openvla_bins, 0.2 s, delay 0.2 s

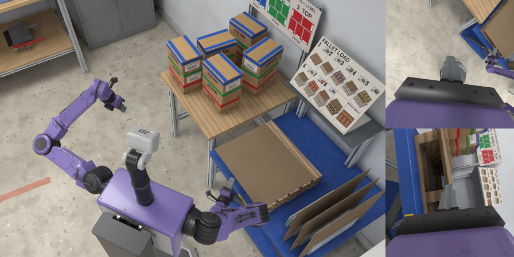R 214 281 1935, 41 -74 54, -2 -59 -80, 0. L -336 -94 1719, 33 37 87, 86 27 -44, 0. Base. Camera 1705, -2 -60 -80

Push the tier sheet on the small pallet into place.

135 124 130 128 128 128 0 128 128 128 128 128 128 1 128 128 128
